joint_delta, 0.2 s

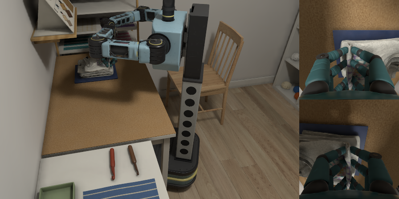R joints 76 45 -81 108 -103 87 35, 471 -143 861, 10 6 -99, -88 -45 -12, 2, tips 18 -11 129, 19 8 127, -19 8 128, -19 -11 129. L joints 91 7 -97 93 -96 85 111, 424 -46 862, 10 5 -99, 90 41 11, 2, tips 19 10 128, 19 -8 127, -19 -9 128, -19 9 128. Torso joints 631. Base. Camera -121 1271 1640, 17 -78 -60, -98 -21 0

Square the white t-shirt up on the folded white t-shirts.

R504499498500516524501498t500519490i500474483m500471481r500531480 L491505509504515496498498t500482491i500527483m500528482r500470481
